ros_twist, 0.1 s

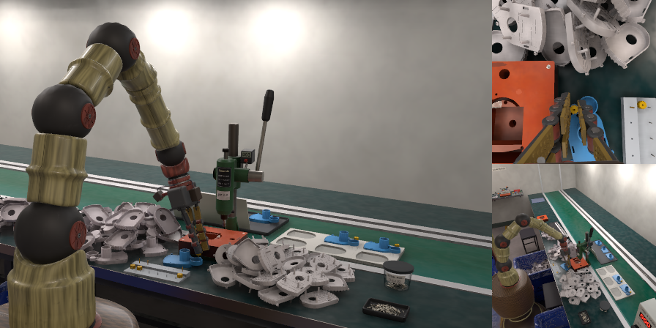R 587 -2 53, 3 -33 -94, -99 -12 1, 11. Base. Camera -725 -763 596, 89 42 -20, 43 -90 3

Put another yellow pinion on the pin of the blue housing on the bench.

twist: {linear: {x: -0.002, y: -0.002, z: -0.005}, angular: {x: 0.00, y: 0.00, z: 0.00}}
gripper: {position: 0.000}
cmd_vel: {linear: {x: 0.000, y: 0.000}, angular: {z: 0.00}}
